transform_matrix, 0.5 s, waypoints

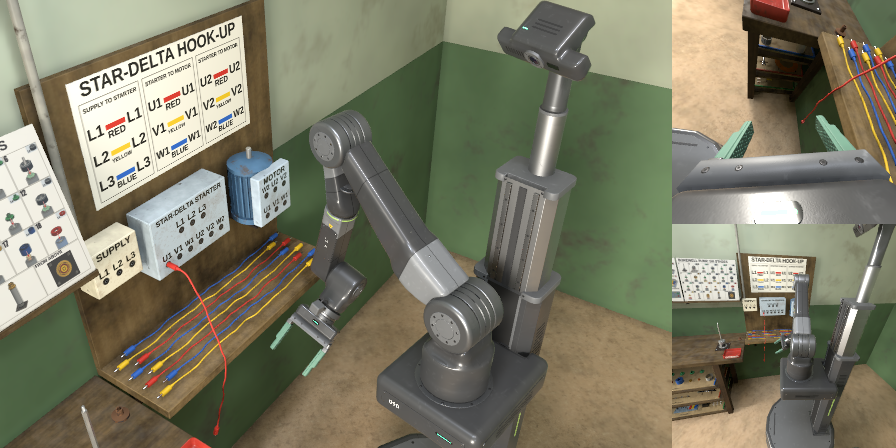R 199 -360 748, 73 -14 -67, 14 -93 35, 90. Base. Camera 939 465 1903, -60 -56 -57, -68 73 0
matrix: 0.665 0.139 0.734 0.199 0.348 -0.927 -0.139 -0.360 0.661 0.348 -0.665 0.748; gripper: 0.090
base: 0.000 0.000 0.000

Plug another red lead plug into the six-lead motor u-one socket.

matrix: 0.487 -0.250 0.837 0.228 -0.032 -0.962 -0.270 -0.406 0.873 0.105 -0.477 0.574
